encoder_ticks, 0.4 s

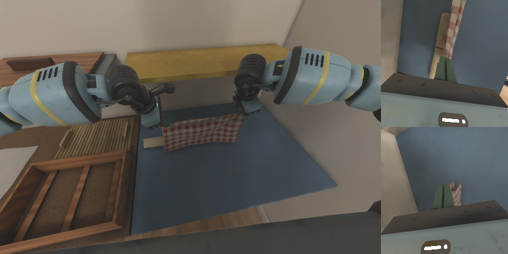R joints 121 41 -99 100 -108 93 -35, 565 -268 197, 27 -32 -91, -96 -11 -25, 2. L joints 115 31 -91 103 -98 66 -13, 532 48 198, 27 -33 -90, -96 -10 -25, 2. Torso joints 439. Base. Head -6 47. Camera 175 -7 550, 68 -7 -73, -10 -100 0
3428,2512,920,3184,822,3110,1649,2,3359,2405,1015,3225,938,2804,1903,2,439,0,0,2048,1984,2582

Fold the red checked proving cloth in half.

3387,2551,876,3304,727,3064,1768,0,3322,2431,957,3331,787,2761,2011,0,439,0,0,2048,1983,2582
